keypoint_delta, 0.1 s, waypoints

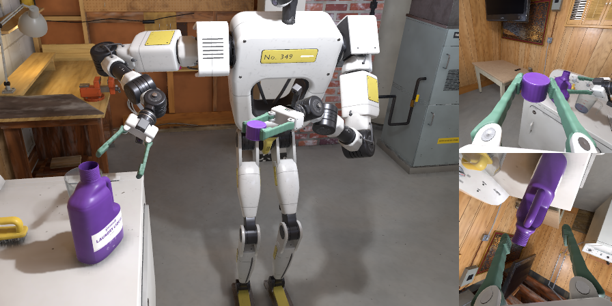R -312 598 1063, -31 44 -85, 86 51 -5, 117. L 84 480 1059, -72 0 -69, -69 0 72, 53. Camera 837, 1 46 89, 100 -2 0

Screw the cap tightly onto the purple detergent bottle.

R504492498508500493495520517 L481513498510499487500499502
